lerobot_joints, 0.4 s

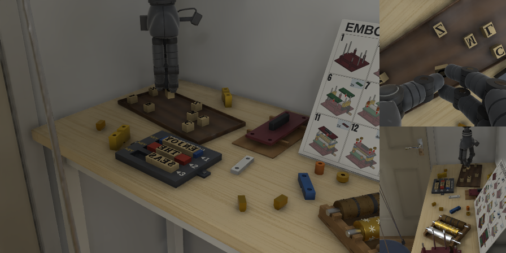R joints 79 18 -112 86 -64 -9 -46, 741 -26 82, -1 -1 -100, -92 -40 2, 0, tips 0 -10 176, 15 12 179, -15 4 175. Torso joints 894. Base. Camera -155 -378 423, 86 28 -43, 31 -95 -2
{"j1.pos": 78.7, "j2.pos": 18.0, "j3.pos": -112.3, "j4.pos": 85.7, "j5.pos": -64.3, "j6.pos": -8.7, "j7.pos": -45.5, "grip.pos": 0, "thumb_x.pos": 0.0, "thumb_y.pos": -9.8, "thumb_z.pos": 175.5, "index_x.pos": 15.2, "index_y.pos": 12.1, "index_z.pos": 178.8, "middle_x.pos": -15.2, "middle_y.pos": 4.2, "middle_z.pos": 175.4, "t1.pos": 893.6, "forward.pos": 0.0, "left.pos": 0.0, "turn_left.pos": 0.0}

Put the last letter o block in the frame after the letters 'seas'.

{"j1.pos": 74.0, "j2.pos": 24.5, "j3.pos": -108.0, "j4.pos": 100.7, "j5.pos": -68.0, "j6.pos": -18.4, "j7.pos": -7.6, "grip.pos": 0, "thumb_x.pos": 0.0, "thumb_y.pos": -2.4, "thumb_z.pos": 172.2, "index_x.pos": 15.2, "index_y.pos": 2.6, "index_z.pos": 175.0, "middle_x.pos": -15.2, "middle_y.pos": 2.9, "middle_z.pos": 174.9, "t1.pos": 894.3, "forward.pos": 0.1, "left.pos": 0.0, "turn_left.pos": 0.0}
